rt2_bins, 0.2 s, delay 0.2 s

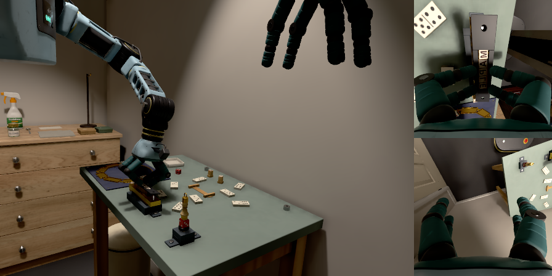R 462 -359 381, 0 0 -100, 0 100 0, 112, tips 19 -66 131, 19 66 131, -19 66 131, -19 -66 131. L 318 79 47, -20 -7 -98, -94 -27 21, 17, tips 19 17 108, 19 -17 108, -19 -17 108, -19 16 108. Base. Camera 212 -667 343, 35 91 -20, 94 -35 6

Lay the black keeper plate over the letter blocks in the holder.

0 128 128 128 128 128 128 0 128 128 128 128 128 128 128 128 128 128 128 128 129 129 126 134 114 128 250 128 127 128 128 129 129 128 130 128 128 128 128 128 128 128
